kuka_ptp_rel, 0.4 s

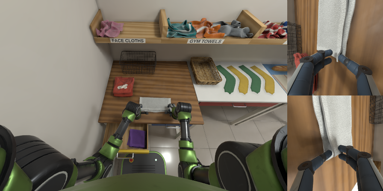R joints 6 -8 105 7 -95 -10, 505 -221 806, 67 14 -73, 74 -1 68, 15, tips 0 -16 145, 12 16 146, -12 15 146. L joints -26 -3 101 5 -92 19, 503 30 808, 67 -16 -73, -74 2 -68, 14, tips 0 16 145, 12 -15 146, -12 -15 146. Torso joints 647. Base. Head 0 57. Camera 102 0 1639, 54 0 -84, 0 -100 0

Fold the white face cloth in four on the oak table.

R: PTP_REL {A1 -0.06, A2 -0.52, A3 0.61, A4 0.00, A5 -0.08, A6 0.07}
R: GRIP(22.0)
R: SET_thumb({thumb_x 0.0, thumb_y 2.0, thumb_z -0.3})
R: SET_index({index_x 0.0, index_y -1.7, index_z -0.2})
R: SET_middle({middle_x 0.0, middle_y -1.8, middle_z -0.1})
L: PTP_REL {A1 -0.20, A2 -0.47, A3 0.56, A4 -0.02, A5 -0.06, A6 0.20}
L: GRIP(22.1)
L: SET_thumb({thumb_x 0.0, thumb_y -2.5, thumb_z 0.0})
L: SET_index({index_x 0.0, index_y 2.3, index_z 0.0})
L: SET_middle({middle_x 0.0, middle_y 1.7, middle_z 0.4})
